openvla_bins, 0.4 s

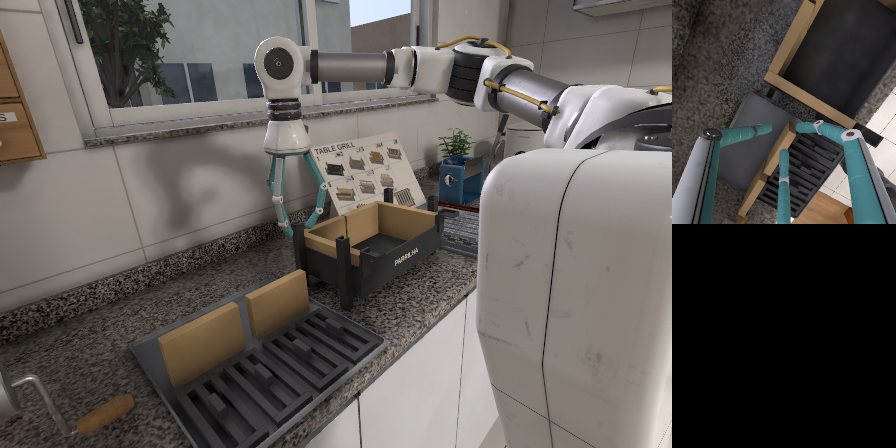R -82 2 692, 4 92 39, 70 25 -66, 42, tips 0 -28 200, 24 14 200, -24 14 200. Base. Camera 421, -7 -93 -35

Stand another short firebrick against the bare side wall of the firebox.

114 176 103 125 130 124 62 128 128 128 128 128 128 128 128 128 128 128 128
